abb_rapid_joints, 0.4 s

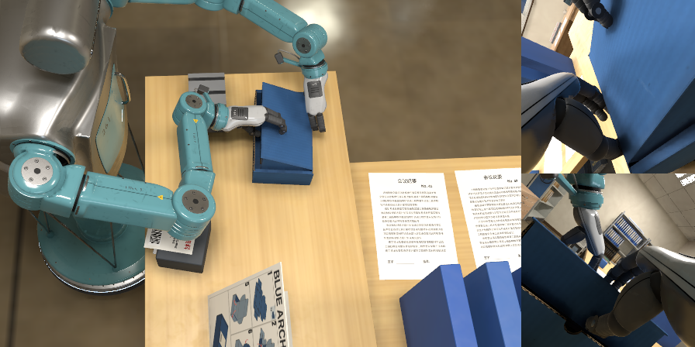R joints 80 4 -104 104 0 -95 102, 509 73 105, 54 6 -84, 84 8 54, 51, tips 14 14 125, 21 80 125, 4 80 126. L joints 73 30 -66 64 89 -57 -62, 634 153 58, 25 4 -97, -17 99 0, 40, tips 15 -20 124, 21 -75 125, 4 -74 125. Torso joints 274. Base. Camera 476 -663 1453, 2 41 -91, 99 10 6
T_ROB_R: MoveAbsJ [80.4,3.6,-104.0,103.8,-0.1,-94.7,102.4], vmax, fine, tool0;
T_ROB_R: g_MoveTo 50.8;
T_ROB_R: Set_thumb [14.1,14.2,124.6];
T_ROB_R: Set_index [21.4,79.9,125.5];
T_ROB_R: Set_middle [3.7,80.1,125.6];
T_ROB_L: MoveAbsJ [73.2,29.7,-65.8,64.5,89.0,-57.0,-62.1], vmax, fine, tool0;
T_ROB_L: g_MoveTo 39.9;
T_ROB_L: Set_thumb [15.3,-19.6,124.5];
T_ROB_L: Set_index [21.2,-74.5,125.4];
T_ROB_L: Set_middle [4.4,-74.5,124.8];
Set_torso [273.7];
Set_base [0.0,0.0,0.0];

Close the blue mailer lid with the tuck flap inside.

T_ROB_R: MoveAbsJ [80.6,3.5,-102.8,105.1,2.1,-96.1,101.1], vmax, fine, tool0;
T_ROB_R: g_MoveTo 36.5;
T_ROB_R: Set_thumb [15.0,18.1,124.5];
T_ROB_R: Set_index [20.4,78.9,125.5];
T_ROB_R: Set_middle [4.7,78.2,125.6];
T_ROB_L: MoveAbsJ [73.1,29.9,-65.9,64.9,88.8,-56.7,-61.8], vmax, fine, tool0;
T_ROB_L: g_MoveTo 39.2;
T_ROB_L: Set_thumb [17.2,-20.3,123.6];
T_ROB_L: Set_index [21.4,-73.9,125.4];
T_ROB_L: Set_middle [4.5,-73.7,124.5];
Set_base [0.0,-0.1,0.0];
